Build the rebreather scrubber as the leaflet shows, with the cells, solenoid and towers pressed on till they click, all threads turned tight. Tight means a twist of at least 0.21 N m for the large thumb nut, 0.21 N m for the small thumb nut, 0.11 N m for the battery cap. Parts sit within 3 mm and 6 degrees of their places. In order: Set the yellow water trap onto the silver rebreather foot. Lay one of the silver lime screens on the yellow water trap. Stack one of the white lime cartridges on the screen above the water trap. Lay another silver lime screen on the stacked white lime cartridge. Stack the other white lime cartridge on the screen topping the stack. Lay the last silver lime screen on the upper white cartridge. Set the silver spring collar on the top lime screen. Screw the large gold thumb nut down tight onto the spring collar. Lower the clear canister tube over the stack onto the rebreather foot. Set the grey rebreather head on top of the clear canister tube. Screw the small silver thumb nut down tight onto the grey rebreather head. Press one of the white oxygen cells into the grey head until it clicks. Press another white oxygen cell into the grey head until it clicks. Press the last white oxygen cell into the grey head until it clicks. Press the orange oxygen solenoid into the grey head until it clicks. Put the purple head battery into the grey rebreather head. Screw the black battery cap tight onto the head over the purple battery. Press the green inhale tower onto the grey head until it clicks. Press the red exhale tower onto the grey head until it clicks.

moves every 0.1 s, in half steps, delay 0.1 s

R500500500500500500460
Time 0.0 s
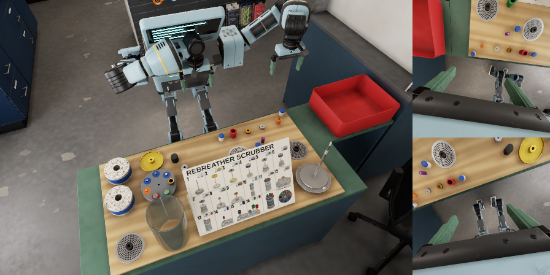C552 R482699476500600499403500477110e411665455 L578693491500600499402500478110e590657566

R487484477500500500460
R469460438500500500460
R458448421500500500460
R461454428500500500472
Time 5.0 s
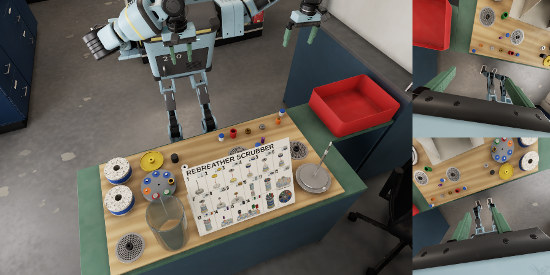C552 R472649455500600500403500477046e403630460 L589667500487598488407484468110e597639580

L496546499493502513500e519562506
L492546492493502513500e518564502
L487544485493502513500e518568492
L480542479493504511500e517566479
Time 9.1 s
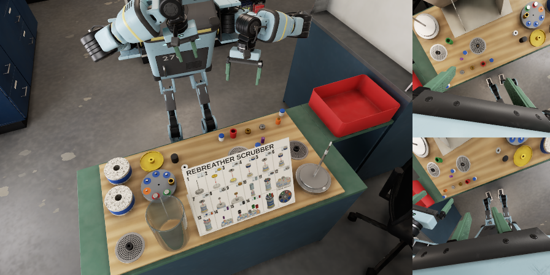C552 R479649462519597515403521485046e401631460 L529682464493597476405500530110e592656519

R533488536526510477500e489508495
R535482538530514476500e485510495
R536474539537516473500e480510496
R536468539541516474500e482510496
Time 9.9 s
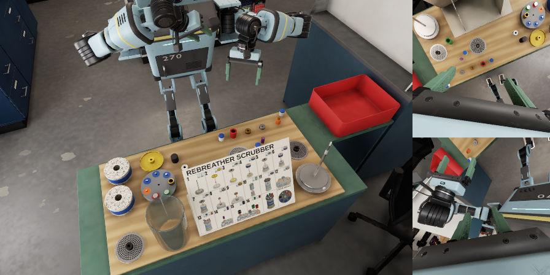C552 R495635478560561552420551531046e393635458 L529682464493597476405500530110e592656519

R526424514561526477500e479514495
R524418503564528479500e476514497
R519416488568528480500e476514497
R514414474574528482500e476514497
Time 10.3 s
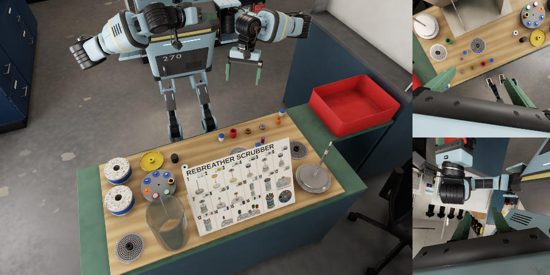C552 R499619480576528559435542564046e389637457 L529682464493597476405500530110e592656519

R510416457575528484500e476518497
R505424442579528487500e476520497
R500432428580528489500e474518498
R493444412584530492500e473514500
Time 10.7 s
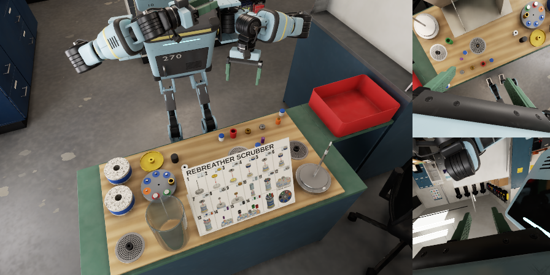C552 R501602470588487545455501589046e384640457 L529682464493597476405500530110e592656519

R489460401586528492500e473518500
R485478392586528492500 L500500500
R480494387585528494500
R474514386585528496500
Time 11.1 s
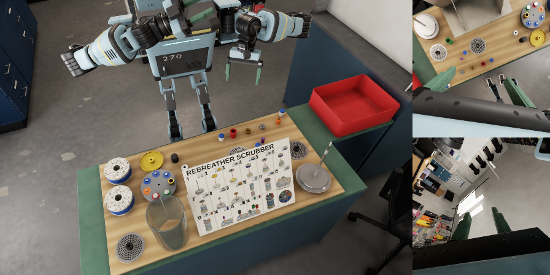C552 R498594444593463503473440575046e377645457 L529682464493597476405500530110e592656519

R468536386586528499500
R464554394584528500500e474512505
R462570403582528502500e477516503
R458586413581528504500e476512505
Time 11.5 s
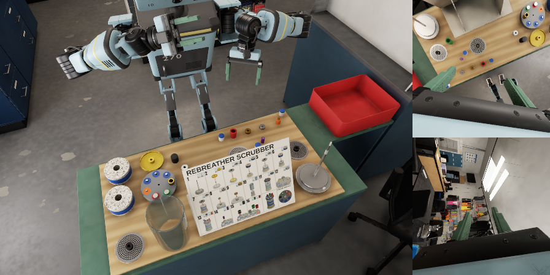C552 R490605421589474463484405528046e371648458 L529682464493597476405500530110e592655519

R455596426579528503500e478512505
R450606438579530505500e478514505
R447610453576528507500
R442612467574528506500
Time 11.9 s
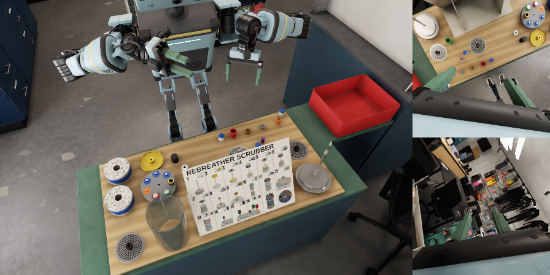C552 R479628407579507439487405472046e366651459 L529682464493597476405500530110e592656519

R441614481570528507500
R440610495568528507500
R439602505568528507500
R438594513566528506500
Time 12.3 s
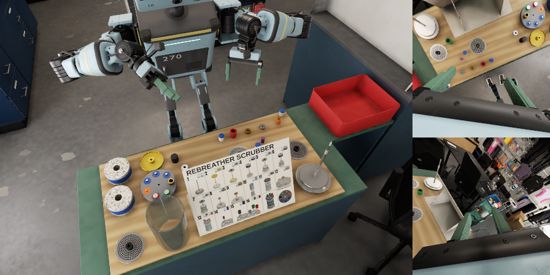C552 R466652405564544437480431430046e361654461 L529682464493597476405500530110e592656519

R440586522560528505500
R441578528556528506500
R444568533554526508500
R449556536550524507500
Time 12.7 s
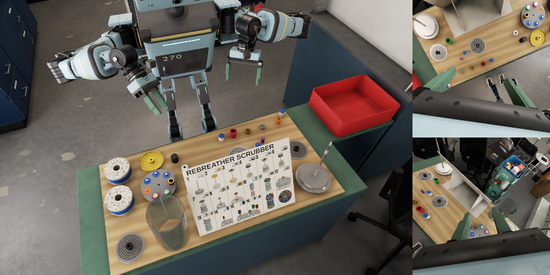C552 R453669411550572451465465413046e357656462 L529682464493597476405500530110e592656519

R455546535544522506500
R460540534538520506500
R462532531533516507500
R469524528527514506500
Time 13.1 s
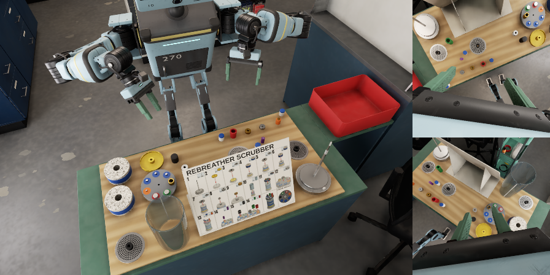C552 R444678418540586468453490412046e355657464 L529682464493597476405500530110e592656519

R476518523521512505500
R482514518516508503500
R487510512512506503500
hold
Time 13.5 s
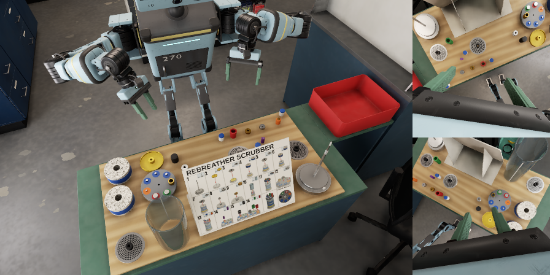C552 R439681422536590477447500415046e353657465 L529682464493597476405500530110e592656519

hold
L500500500500500500460
L500500500500500500460
L500500500500500500460
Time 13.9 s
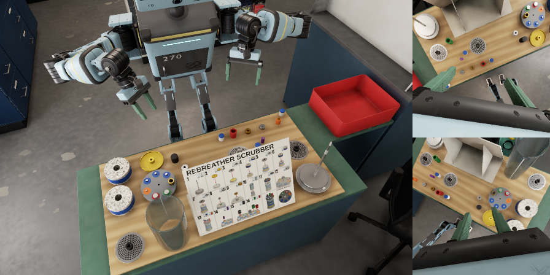C552 R439681422536591477447500415046e353657465 L529682464493597476405500530096e592656519

L500500500500500500460
R500500502 L500500500500500500465
hold
hold
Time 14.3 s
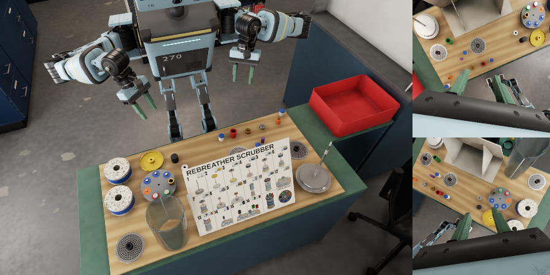C552 R439682423536591477447500415046e353657465 L529682464493597476405500530047e592656519

hold
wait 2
R477500493503516505500 L471504494495506503500
R453500492507534508500 L439510487489512504500
R438502503508548510500 L408514480484520507500e473500457
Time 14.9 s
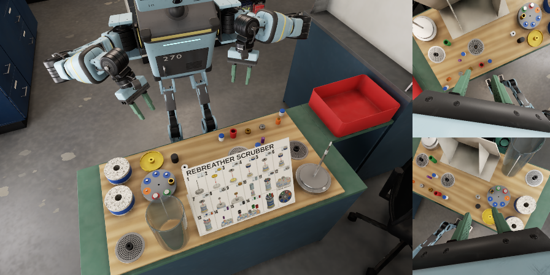C552 R435681422530592475437500423046e352657466 L523683462490596472406500534047e590656515

R432502520510558510500 L390516478479528510500
R430500531512562511500 L382516476477534513500
R426502537514560509500 L382516476476536517500
R427500541509540506500 L380514476475536519500e459526454
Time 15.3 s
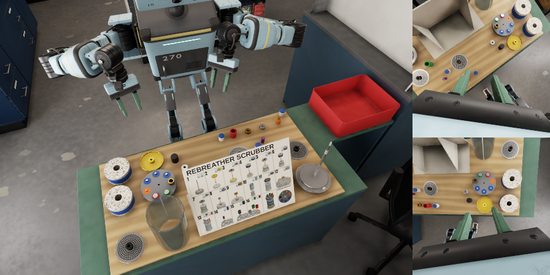C552 R421682426514595474412500453046e347655469 L501686458477590462415500552047e583658507

R432500540503516503500 L382514478477534520500e455528455
R445500535 L393512482482528516500e458526460
R462500524502500500500 L413510485487522513500
R481500512 L435508488492514510500
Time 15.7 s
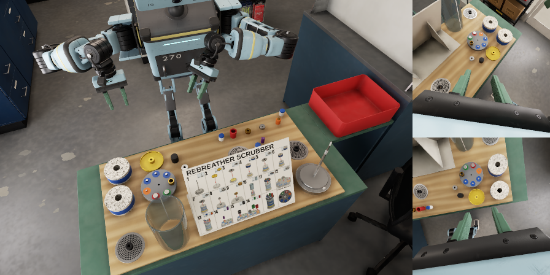C552 R408682434509596475407500464046e338656478 L477689453457579457429499570047e574664497

L455506490494508507500
L477502495497504503500
R502500500
hold
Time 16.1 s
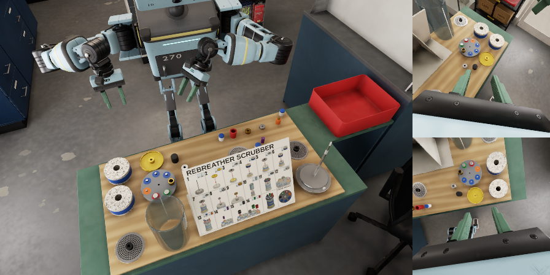C552 R406682435509597475407500464046e336656480 L469690451451576457433499574047e568667493

hold
hold
B502496498
B505490494
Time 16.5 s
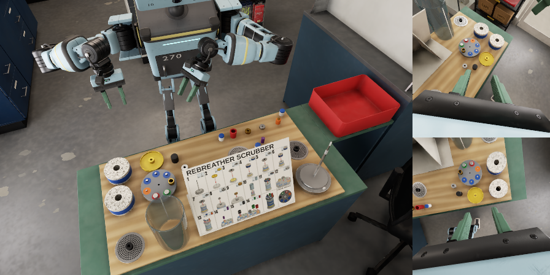C552 R406682435509597475407500465046e336656479 L469690451451576457433499574047e568667492

B509483490
B513477487
L496502497 B515472484
B517469482
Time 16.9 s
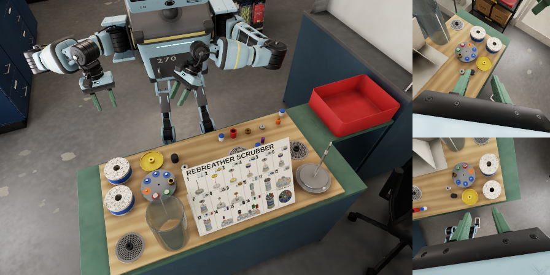C552 R395682431508596475405500467046e328656478 L459690445450576459435499576047e561667485

B518467480
B518466480
B517467481
B515470483
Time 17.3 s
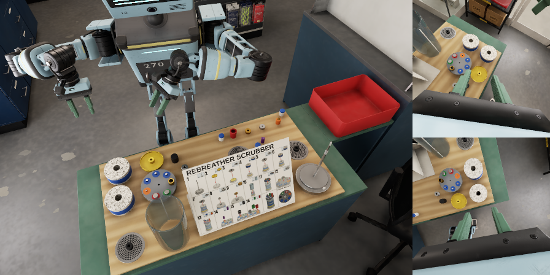C552 R372682423507597475403500474046e307656474 L436690433447576462441499580047e539667464

B513474485
B511479487
B508485491
B504493496
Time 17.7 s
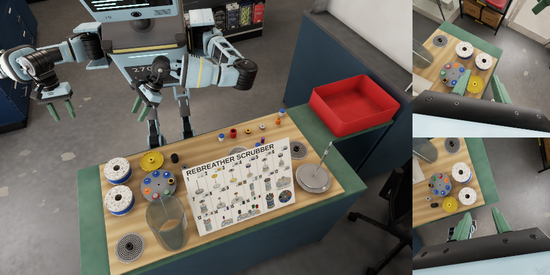C552 R358682420506597475403500478046e295656474 L423690427446576465444499583047e527667454

hold
hold
hold
hold
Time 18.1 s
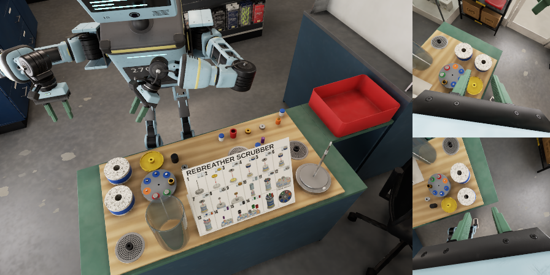C552 R358682420506597474403500478046e295656473 L423690427446576464444499583047e526667454

hold
hold
hold
L500530500
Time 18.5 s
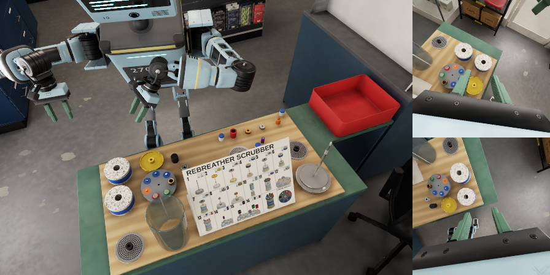C552 R358682420506597474403500478046e295656473 L423690427446576464444499583047e526667454

L500562500
L500590500
L500606500
L500616500e505564510
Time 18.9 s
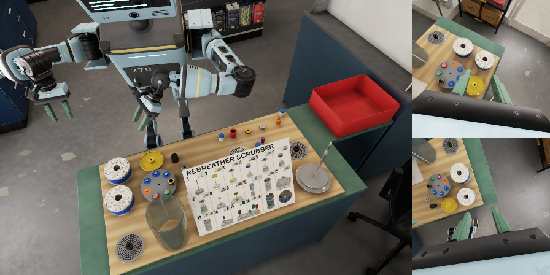C552 R358682420506597474403500478046e295656473 L423708427446576465444499583047e527678455

L500616500e505562514
L500614500e501566516
L500614500e499566518
L500616502e496566520
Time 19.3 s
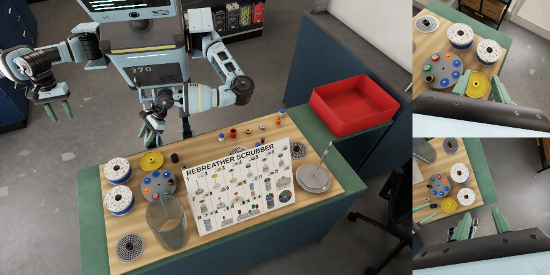C552 R358682420506597474403500478046e295656473 L422734427446576465444499583047e528692459

L500610500e494562522
L500592500e494550520
L500570500
L500544500
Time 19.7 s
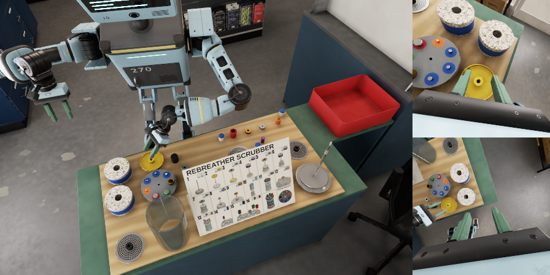C552 R358682420506596474403500478046e295656473 L423754426446576464444499583047e526704463

L500522500
L500510500
hold
hold
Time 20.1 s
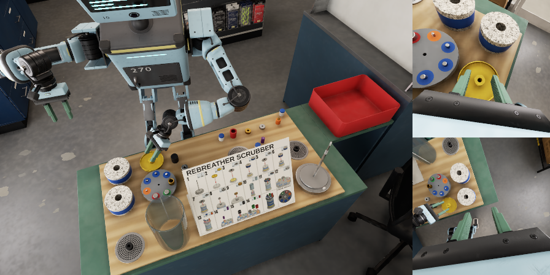C552 R358682420506597474403500478046e295656473 L423758426446576464444499583047e526705463

hold
L500532502500502500500
L500560504
L500550502
L500520500
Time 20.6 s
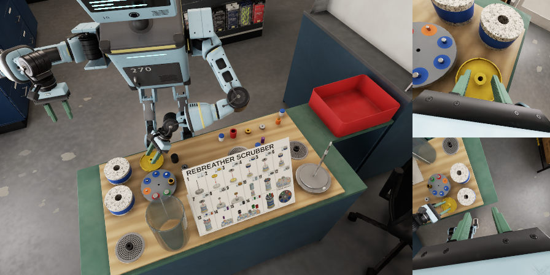C552 R358682420506597474403500478046e295656473 L423766427446577465444499583047e525710466

hold
hold
hold
L502500498500500500474
hold
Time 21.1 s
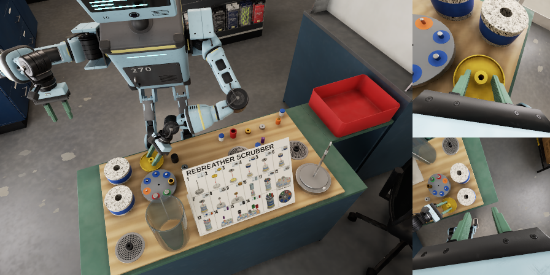C552 R358682420506597474403500478046e295656473 L423767427446576465444499583046e525710466

L500500500
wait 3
L500500500500500500490
hold
hold
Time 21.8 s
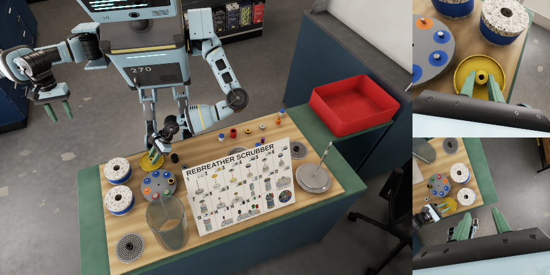C552 R358682420506597474403500478046e295656473 L423767427446576465444499583027e525710466

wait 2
L500468500500498500500
L502434500500496500500e507466483
L504402498500488500500e508454479
L508386497500478498500e506456480
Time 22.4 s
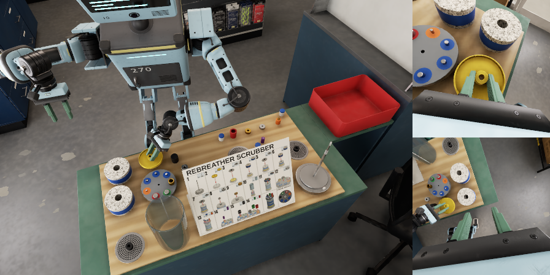C552 R358682420506597474403500478046e295656473 L423757427447576463442499581027e526707464

L517376493500472500500e504454480
L525378492500470500500e504450478
L535380491500466500500e506444480
L543382489500464500500e505440482
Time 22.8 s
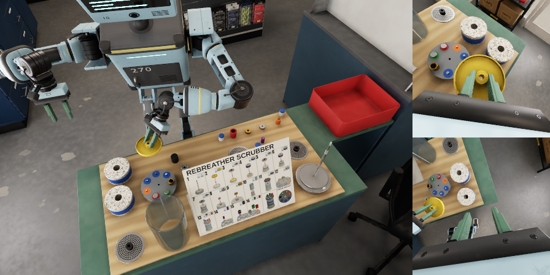C552 R358682420506597474403500478046e295656473 L429727425458577451424499565027e528693459

L553386486500462500500e509438487
L563392485500462500500e515438493
L573396484500460500500e520438500
L584404482500458500500e527440508
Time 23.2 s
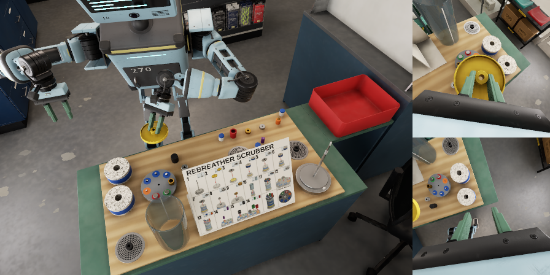C552 R358682420506597474403500478046e295657473 L440706423471577443410499544027e530683457

L594412481500458498500
L602418482500456498500
L606428480502456500500
L612434479500456500500e547446536
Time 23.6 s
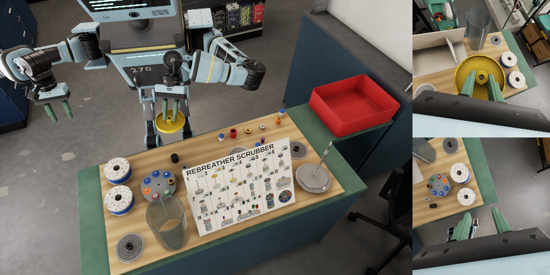C552 R358682420506597474403500478046e295656474 L461687420491577437401500513027e537671460

L618444481500458500500e556442549
L620450481500460500500e556450555
L622456481500460500500e552458556
L622462481500462500500e544474552
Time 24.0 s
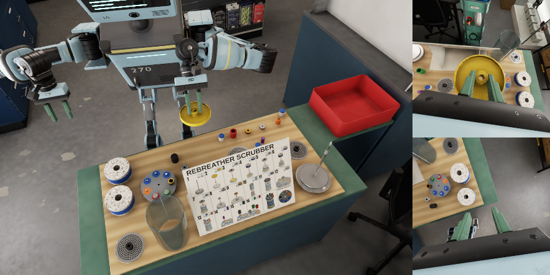C552 R358682420506597474403500478046e295656473 L486675416511577437402499482027e548660470

L624466482500464500500e536490547
L626472482500466498500e536498547
L626478482500470498500e533502545
L626480482500472500500e529504542
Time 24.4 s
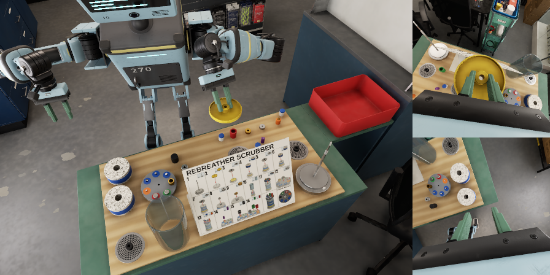C552 R358682420506597474403500478046e295656473 L514668412527577442410499457027e557657481

L624484480498478500500e527506542
L624486480498486498500e525506542
L622488479
L622490479
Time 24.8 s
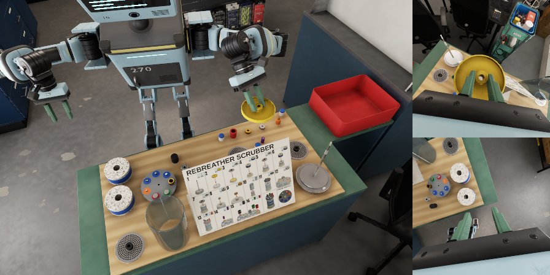C552 R358682420506596474403500478046e295656474 L545665407535577446417499445027e564658493

L622494479
L622494479
L620500479
L622506479
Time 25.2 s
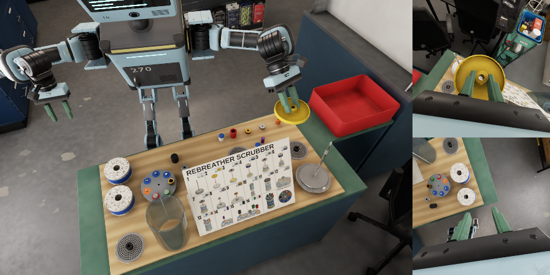C552 R358682420506597474403500478046e295656474 L572664403535577446417499445027e566660498

L620516479
L616526479
L610546478
L596560479
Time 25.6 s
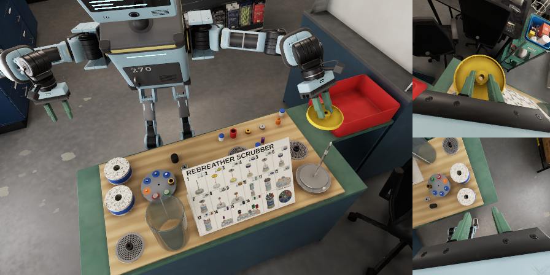C552 R358682420506596474403500478046e295656474 L598670399535577446417499445027e566662496

L563566487
L533560493e504516504
L512542495e504508506
L502524498
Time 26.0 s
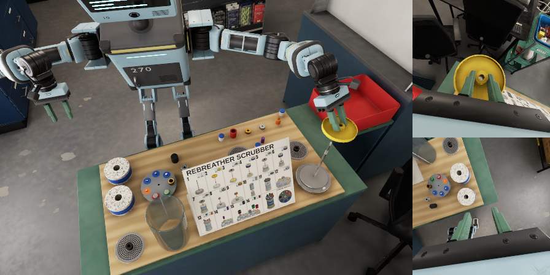C552 R358682420506597474403500478046e295656473 L608683397535576446417499445027e566665497

L498510500
L498506500
hold
hold
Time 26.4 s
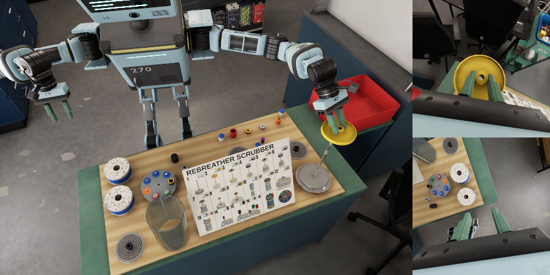C552 R358682420506597474403500478046e295656473 L608684397535576446417499445027e567666497

hold
L498522500500500502500
L496546500
L496560500500500502500
L498562500
